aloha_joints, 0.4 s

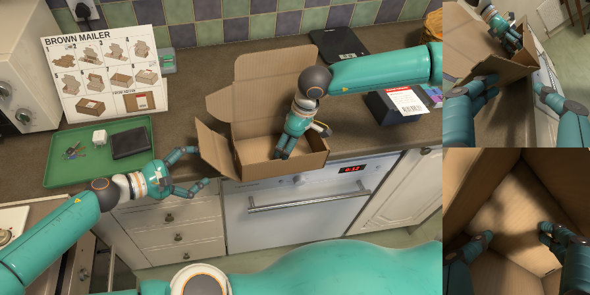R joints 147 54 -107 106 -61 65 113, 467 -41 965, 6 10 -99, -75 66 2, 74, tips 0 -46 145, 12 45 146, -12 45 147. L joints 110 123 -99 134 2 33 126, 401 207 1018, 35 -89 -30, -73 -6 -69, 55, tips 0 37 146, 12 -35 147, -12 -36 146. Torso joints 392. Base. Camera -15 184 1617, 62 -5 -79, -14 -99 -5
[1.925, 2.138, -1.722, 2.341, 0.039, 0.583, 2.196, 0.43, 0.000, 0.037, 0.146, 0.012, -0.035, 0.147, -0.012, -0.036, 0.146, 2.558, 0.940, -1.864, 1.854, -1.068, 1.136, 1.973, 0.59, 0.000, -0.046, 0.145, 0.012, 0.045, 0.146, -0.012, 0.045, 0.147, 0.392, 0.000, 0.000, 0.000]

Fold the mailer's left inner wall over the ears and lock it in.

[1.960, 2.036, -1.674, 2.256, -0.024, 0.637, 2.039, 0.44, 0.000, 0.037, 0.146, 0.012, -0.037, 0.147, -0.012, -0.036, 0.147, 2.546, 0.929, -1.881, 1.870, -1.093, 1.110, 1.992, 0.58, 0.000, -0.044, 0.146, 0.012, 0.049, 0.148, -0.012, 0.045, 0.147, 0.391, 0.000, 0.000, 0.000]
